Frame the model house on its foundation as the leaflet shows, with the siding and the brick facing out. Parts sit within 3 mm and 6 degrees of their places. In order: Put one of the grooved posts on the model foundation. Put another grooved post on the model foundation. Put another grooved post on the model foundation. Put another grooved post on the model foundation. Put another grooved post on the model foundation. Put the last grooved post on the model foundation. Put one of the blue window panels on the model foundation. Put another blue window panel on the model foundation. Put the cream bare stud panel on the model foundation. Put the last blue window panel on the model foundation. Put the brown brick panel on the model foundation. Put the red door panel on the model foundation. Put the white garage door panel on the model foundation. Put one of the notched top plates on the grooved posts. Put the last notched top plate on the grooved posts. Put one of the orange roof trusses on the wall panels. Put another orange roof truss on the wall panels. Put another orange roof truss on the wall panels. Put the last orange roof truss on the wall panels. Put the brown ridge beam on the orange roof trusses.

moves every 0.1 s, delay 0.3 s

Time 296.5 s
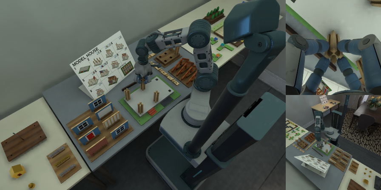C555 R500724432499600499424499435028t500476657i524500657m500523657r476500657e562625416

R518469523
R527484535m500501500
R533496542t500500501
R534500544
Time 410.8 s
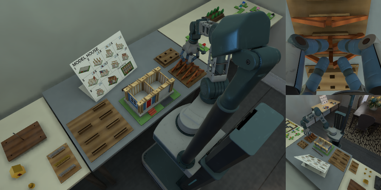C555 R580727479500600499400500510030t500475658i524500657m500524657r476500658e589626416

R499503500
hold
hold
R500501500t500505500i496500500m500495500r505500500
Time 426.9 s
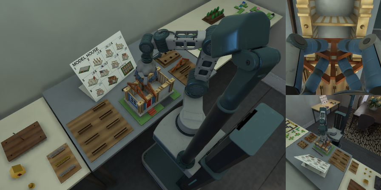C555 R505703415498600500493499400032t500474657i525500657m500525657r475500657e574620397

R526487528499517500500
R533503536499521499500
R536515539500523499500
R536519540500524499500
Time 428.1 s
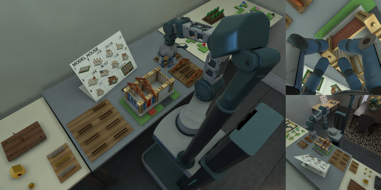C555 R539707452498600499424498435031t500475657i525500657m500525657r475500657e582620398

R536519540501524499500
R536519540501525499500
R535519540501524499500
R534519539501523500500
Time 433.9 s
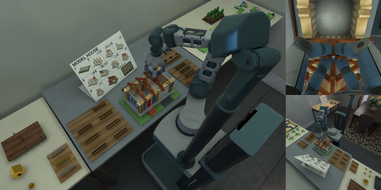C555 R517702426500600499494499400012t500485656i515500657m500516656r485500656e580620395

hold
R500500500t500504498i491499496m500492496r508499496
Rt500500499i499500500m500499500r499500500
Rt500498500i502500500m500502500r498500500
R500500500t500496500i504500500m500504500r496500500
Rt500494501i508500500m500507500r493500500
Rt500492501i508500500m500508500r492500500
Rt500495501m500505501r494500500
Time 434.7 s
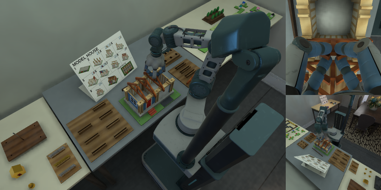C555 R517703426499600499494499400016t500483656i517500657m500517657r483500657e580620395

R500493500i503500500r497500500
R500481500
R507473503500504500500
R520473509500512500500
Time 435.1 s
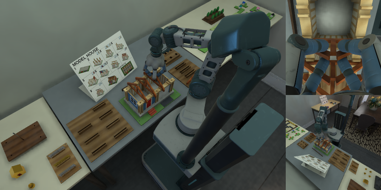C555 R517703426500600499494499400031t500475657i524500657m500525657r475500657e580620395

R534486515500519500500
R543504519500524500500
R547517521500527499500
R548521522500528499500e515499490
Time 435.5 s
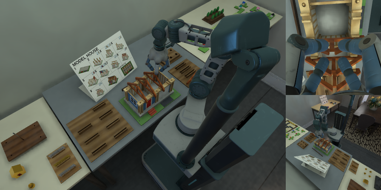C555 R523693428499600500483500402031t500475657i525500657m500525657r475500657e584620393

R548521522500528499500
R549521521500528500500
R548521521500528500500
R548521521501527499500
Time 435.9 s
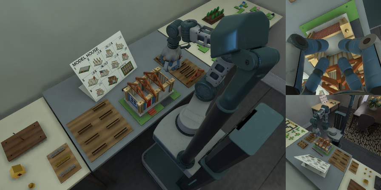C555 R542699437499600499447499415031t500475657i525500657m500525657r475500657e592620387

R549521522501527499500
R548521522501528499500
R548521522501528499500
R548521521501527499500
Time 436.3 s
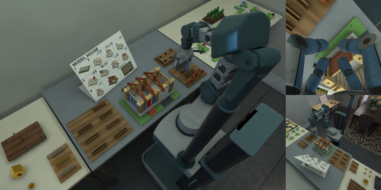C555 R563708446499600499418499443031t500475657i525500657m500525657r475500657e594620385

R547521521501527500500
R546523521501527500500
R538525518501522499500
R524528512501514499500
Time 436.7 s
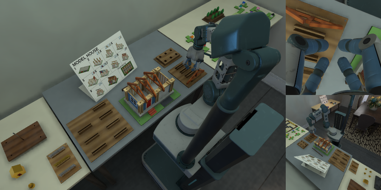C555 R583717455500600500402500480031t500475657i525500657m500525657r475500657e595620391

R511527506501507499500
R503524502
R500516501
hold
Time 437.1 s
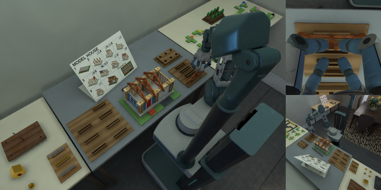C555 R597728461499600500400499507031t500475657i525500657m500525657r475500657e597622401

R499501500
R499500500500500500500
hold
Rt500505500i496500500m500495500r504500500
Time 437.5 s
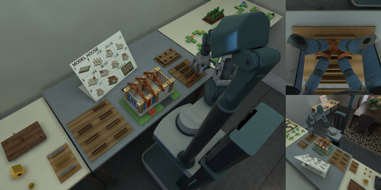C555 R597734462500600500400500508031t500475657i525500657m500525657r475500657e597624405

R500500500
R500501499t500505500i496500500m500495500
Rt500505500i496500500m500495500r504500500
R500501500t500505500i496500500m500495500r504500500
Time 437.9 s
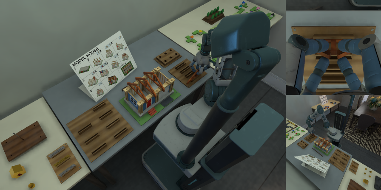C555 R597734462500600500400500509027t500477657i524500657m500523658r477500657e597624405

Rt500505500i496500500m500495500
Rt500500499i496500501m500499500r504500501
Rt500499499i496500500m500500499r501500500
Rt500501500i499500500m500498499
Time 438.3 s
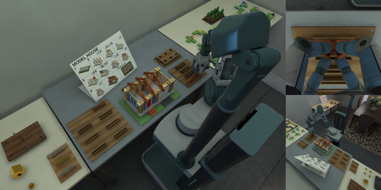C555 R597734461500600500400500508016t500483658i519500657m500518658r481500657e597624405

Rt500507498i494500496m500491496r506500496
Rt500511496i487500493m500484493r513500493
Rt500513493i482500489m500480489r518500490
R499493500i483500491m500481490r517500491
R499480499500499500500t500511494i484500491m500482490
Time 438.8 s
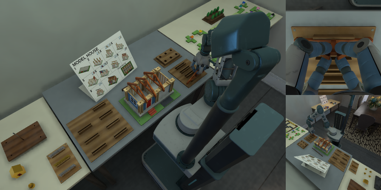C555 R597734461500600500400500508015t500484658i517500658m500517658r482500657e597624405

R492468497500494500500
R480462493500486500500
R467464488499478500500
R458471485499472500500
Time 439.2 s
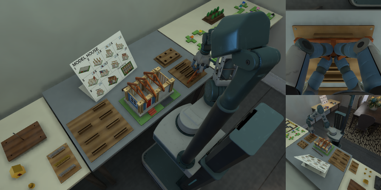C555 R597731461500600500400500508011t500486657i515500656m500515657r484500656e597623403

R454476483499469500500
R453478483500469500500
R453478482500468500500
R453478482499468500500
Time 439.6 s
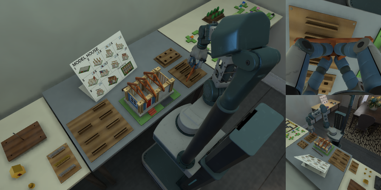C555 R585716457500600500402500480011t500486657i515500656m500515657r484500656e594620392

R453478483499468501500
R453478483499468501500
R453479483499469500500
R453480483499469500500
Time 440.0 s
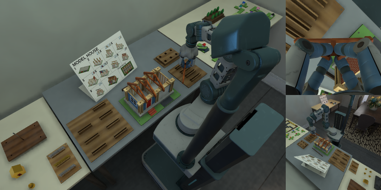C555 R566707450501600501421501439011t500486657i515500656m500515657r484500656e593620386

R453483483499469500500
R454486483500469500500
R462495486500474500500
R476509491499484501500
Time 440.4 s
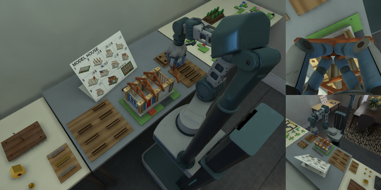C555 R546698442500600501456501410011t500486657i515500656m500515657r484500656e591620387

R490514496499493501500
hold
R499502500
hold
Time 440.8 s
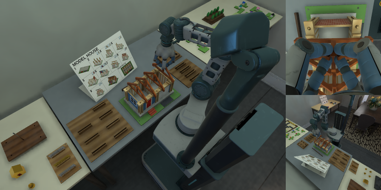C555 R531696436500600500490500400011t500486657i515500656m500515657r484500656e586620392

R501500500500500500500
hold
hold
R500502501499501501500
R501505501498502501500
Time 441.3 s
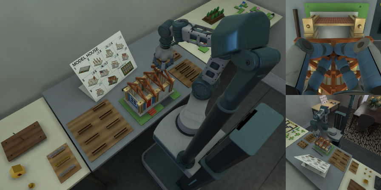C555 R530698436500600500492500400011t500486657i515500656m500515657r484500656e585620392

R501507501
R500508500
R500508500
R500507500
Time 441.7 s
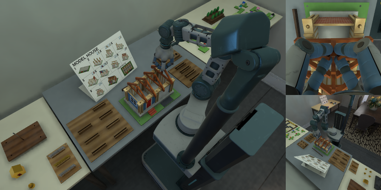C555 R530699436499600499491499400011t500486657i515500656m500515657r484500656e585620392

R500504500
hold
hold
Rt500508496i488500494m499486493r512500494
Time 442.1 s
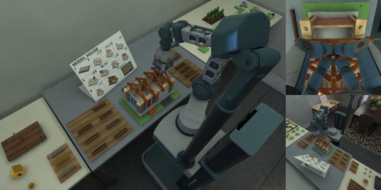C555 R530703436499600498491498400011t500486657i515500656m500515657r484500656e584620393

R500499500t500503499i496500498m500495498r504500498
Rt500499500i501500500m500501500r499500500
Rt500497500i503500500m500503500r497500500
Rt500495500i505500500m500505500r495500500
Rt500491500i508500500m500508500r492500500
Rt500492500i508500500m500507499r492500500
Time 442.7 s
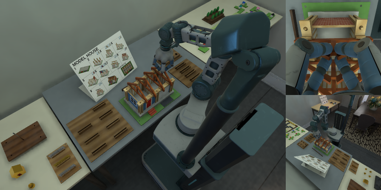C555 R530703436499600498491498400014t500484657i517500657m500517658r482500657e585620393

Rt500496501i504500501m500504500r497500501
R500497500
R500487500
R496477502
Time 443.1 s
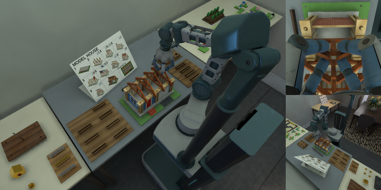C555 R530703436499600498491498400030t500475657i524500657m500524657r475500657e585620393

R484474507499501499500
R471479513
R459491518498501498500e463502530
R453502520497502497500
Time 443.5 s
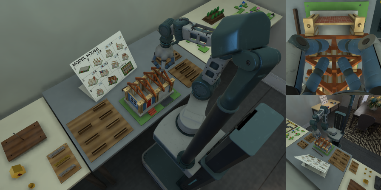C555 R529696437499600499491498400030t500476658i525500658m500525658r475500658e585620392

R453514521498502497500
R455523520499501498500
R463534515499501499500
R472543512499501499500
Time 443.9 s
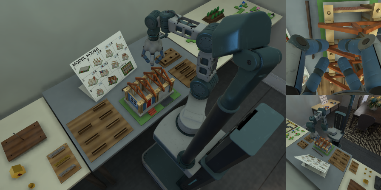C555 R515692443502600496489496401030t500476658i525500658m500525658r475500658e571621403

R478549510
R481551508500501500500
R484552507500501500500
R486552507500501500500
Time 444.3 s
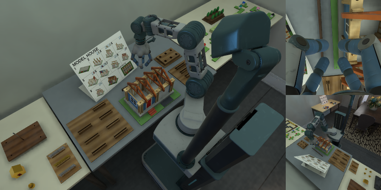C555 R498708450505600493487493401030t500476658i525500658m500525658r475500658e553625413

R490550505
R495546502
R498536501
R500526501e495511505
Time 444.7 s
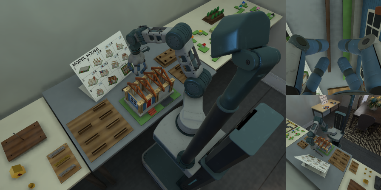C555 R491729453506599491486492401030t500476658i525500658m500525658r475500658e542632420

R501513500
R501504499
hold
hold
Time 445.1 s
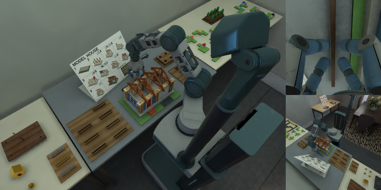C555 R490743454506599492486493401030t500476658i525500658m500525658r475500658e536638424

R500501500
R500508500
R500515499
R500518499
R500516500
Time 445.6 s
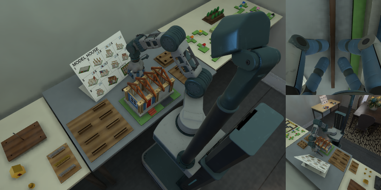C555 R490743454506600492485493401030t500476658i525500658m500525658r475500658e536638424

R500510500
R500503500500500500500
hold
hold
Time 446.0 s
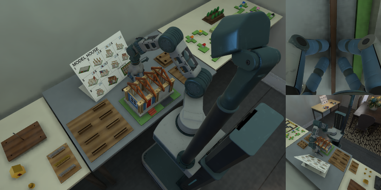C555 R490750453506600492486493401030t500476658i525500658m500525658r475500658e534641426

hold
R501501500t500506500i494500500m500495500r505500500
R501502500
Rt500507500i494500500m500495500r505500500
Rt500507500i494500500m500495500r505500500
Rt500501499i499500499m500495500r505500500
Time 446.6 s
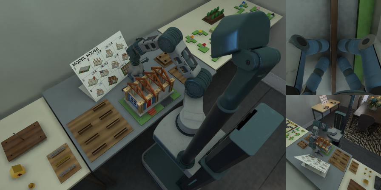C555 R490751453506600492486493401029t500477658i524500658m500524658r476500658e533642426

Rm500499500r506500500
Rt500507497i493500497m500494497r505500498
Rt500513495i484500493m500487493r512500493
Rt500517492i477500488m500479488r519500488
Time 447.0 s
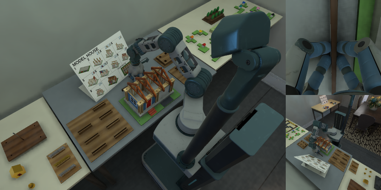C555 R491751453506600492486493401018t500482659i519500659m500519658r482500658e533642426

Rt500516492i476500487m500478488r520500488
hold
R500494500i478500488r518500489
R500483500
R500470500
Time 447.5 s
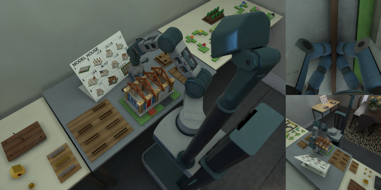C555 R491751453506600492486493401014t500485657i517500658m500518657r485500657e533642426

R500459500
R501453498
R503450495
R505450491
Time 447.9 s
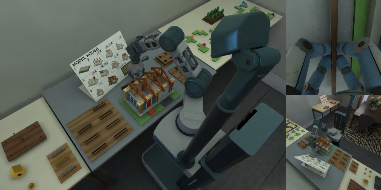C555 R491745453506600492486493401014t500485658i517500658m500517657r485500657e536639424

R507449488500499499500
R507449486
R508449485500499500500m501479489
R510451483m501479489
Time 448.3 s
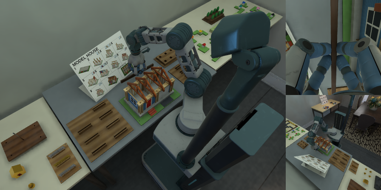C555 R492725451505600492486493401014t500485657i517500658m500517657r485500657e543631419

R513454478500499500500m501479489
R517463471501498500500m502479488
R522475463501498501500t500514493m502479488
R526486458501498501500m502479488
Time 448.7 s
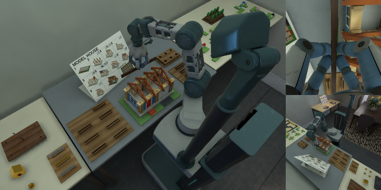C555 R496703445505600493487494401014t500485657i517500658m500517657r485500657e552624411

R527492456501498501500m502479488
R522499463500498500500m502479488
R514508477500499500500m502479488
R506512490m502479488
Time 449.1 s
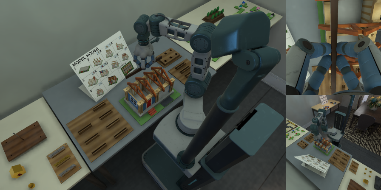C555 R503692433504600496489496401014t500485658i517500658m500517657r485500657e566620401

Rm502479488
R500502499m502479488
Rt501514493m502479488
Rt501514493m502479488
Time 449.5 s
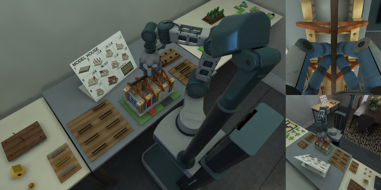C555 R511694420503600497491498400014t500485658i517500658m500517657r485500657e576620397

R500500500499499499500t501514493i477500488m502479488r518500490
R500502500497499497500t501514493m503479488
R500504501496499495500t501514493m503479488
R500507501t501514493m503479488
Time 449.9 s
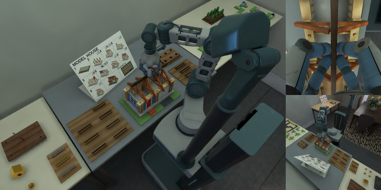C555 R511694420503600497491497400014t500485658i517500658m500517657r485500657e576620397

R500510501t501514493i477500487m503479488
R501511500t501514493m503479488
R500510500t501514493m503479488
R500506500t501514493m503479488
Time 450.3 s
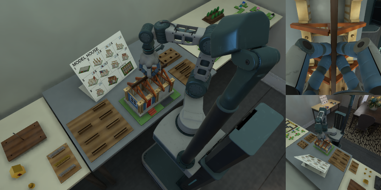C555 R511696420508599493492494401014t500485658i517500658m500517657r485500657e572620398

Rt501514493m503479488
R500501500t501514493m503479488
Rt501514493m503479488
Rt501514493m503479488
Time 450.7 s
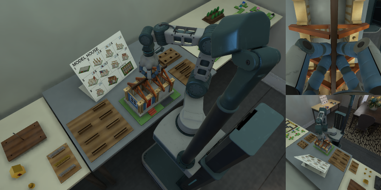C555 R511699420508599493492494401014t500485658i517500658m500517657r485500657e571620398

Rt500507496i488500494m502489494r509500495
R500500500t500501500i499500500m500501500r499500500
Rt500498500i502500500m500502500r498500500
Rt500496500i504500500m500504500r496500500
Rt500491499i507500499m500507500r492500500
Rt500491499i507500499m500508500r491500500
Rt500494500i504500499m500505500r494500500
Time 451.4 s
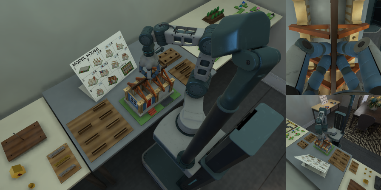C555 R511699420508599493492494400017t500484658i519500658m500519658r483500657e571620398

Rt500499500i501500500m500501500r499500500
R500497500t500494500i506500500m500505500r494500500
R501486500t500482500i518500500m500517500r482500500
R504475503t500477500i523500500m500523500r476500500
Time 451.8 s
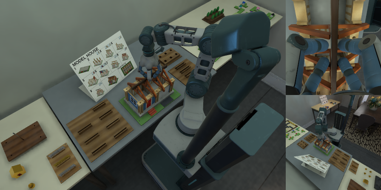C555 R511700420508599493492494401033t500474657i526500657m500526658r475500657e571620398

R518473511m500518500r481500500
R533478521501500501500
R544485528502500502500
R548492530502500502500
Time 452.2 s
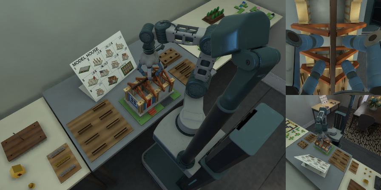C555 R512694421508599493492494400061t500459657i539500658m500539658r461500657e573620398

R549496530502500501500
R550496531502500502500
R550496531502500502500e518499491
R549496531503500501500
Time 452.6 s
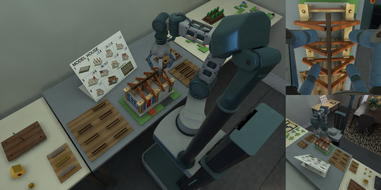C555 R528687431505600495493495400079t500451657i549500658m500549658r451500657e583620393

R549497531503500501500
R545499529503500502500
R534506522
R520512513
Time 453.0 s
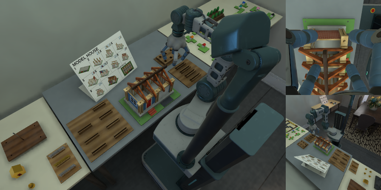C555 R549686444502600497493498400080t500451657i549500658m500549658r450500657e591620389

R507510506
hold
hold
hold
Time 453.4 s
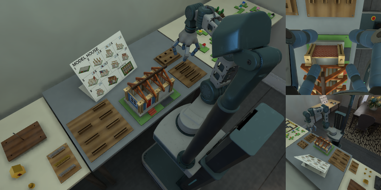C555 R563688454500600500493500400080t500451657i549500658m500549658r450500657e593620388

hold
R500500500
hold
hold
